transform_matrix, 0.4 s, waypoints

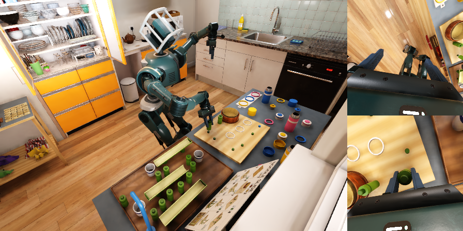R 431 -158 97, 32 -19 -93, -53 -85 -1, 31. L 302 359 388, 1 0 -100, 34 -94 1, 110. Base. Camera 596 -1062 896, -34 71 -62, 92 39 -6
right matrix: 0.783 -0.534 0.320 0.431 -0.498 -0.846 -0.194 -0.158 0.374 -0.008 -0.927 0.097; gripper: 0.031
left matrix: 0.940 0.341 0.006 0.302 0.341 -0.940 -0.003 0.359 0.004 0.005 -1.000 0.388; gripper: 0.110
base: 0.000 0.000 0.000

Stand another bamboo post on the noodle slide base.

right matrix: 0.783 -0.533 0.321 0.430 -0.497 -0.846 -0.193 -0.159 0.375 -0.008 -0.927 0.088; gripper: 0.024
left matrix: 0.940 0.341 0.006 0.302 0.341 -0.940 -0.004 0.359 0.004 0.006 -1.000 0.388
